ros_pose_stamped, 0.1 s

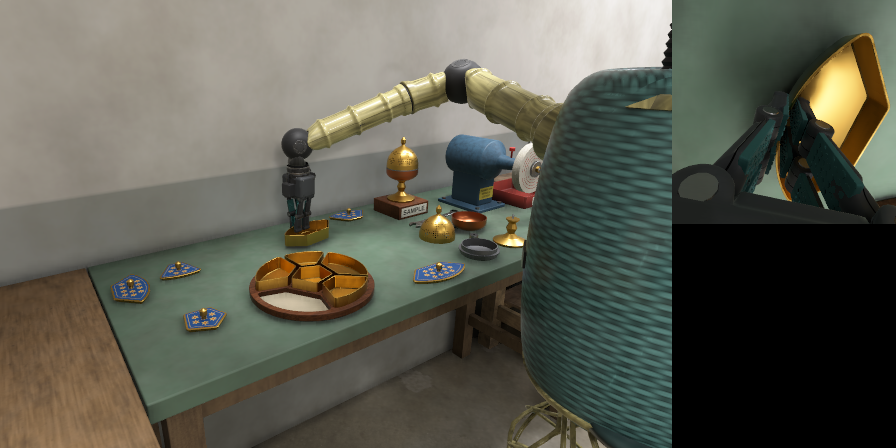R 784 -390 41, 1 0 -100, -93 36 -1, 5. Base. Camera 219 733 499, 35 -87 -34, -93 -37 -1
pose: {position: {x: 0.7842, y: -0.3904, z: 0.0415}, orientation: {x: -0.565, y: 0.825, z: -0.004, w: 0.004}}
gripper: {position: 0.0052}
base: {forward: 0.0000, left: 0.0000, turn_left: 0.000}

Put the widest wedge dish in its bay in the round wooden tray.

pose: {position: {x: 0.7776, y: -0.3752, z: 0.0690}, orientation: {x: -0.594, y: 0.805, z: -0.003, w: 0.002}}
gripper: {position: 0.0000}
